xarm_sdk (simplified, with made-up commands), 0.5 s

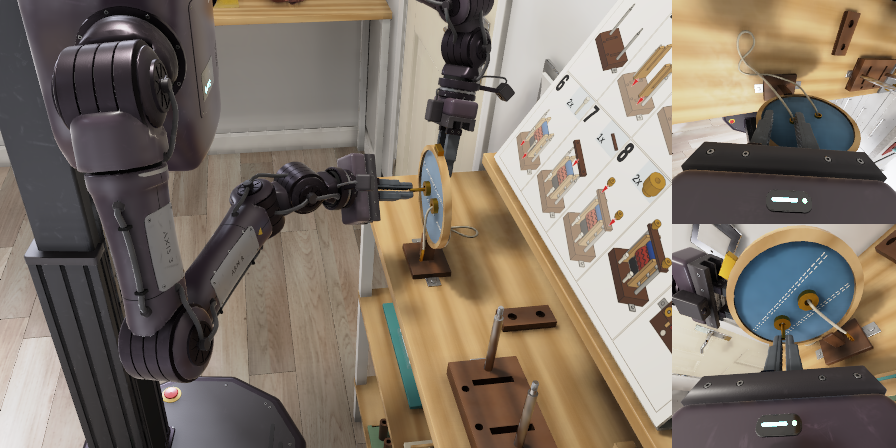R 435 81 142, 84 44 -32, 9 -69 -71, 5. L 503 117 167, -14 -40 -91, 12 -92 38, 30. Base. Camera 313 -899 809, 0 80 -60, 100 0 1
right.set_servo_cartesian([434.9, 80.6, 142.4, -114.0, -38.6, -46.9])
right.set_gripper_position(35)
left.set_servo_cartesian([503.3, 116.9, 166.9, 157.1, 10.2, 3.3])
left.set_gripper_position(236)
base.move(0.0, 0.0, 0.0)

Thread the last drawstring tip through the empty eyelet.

right.set_servo_cartesian([415.8, 78.6, 88.4, -114.1, -38.7, -46.7])
right.set_gripper_position(4)
left.set_servo_cartesian([495.6, 212.9, 177.4, 168.1, 5.5, 6.2])
left.set_gripper_position(299)
base.move(0.1, 0.0, 0.0)
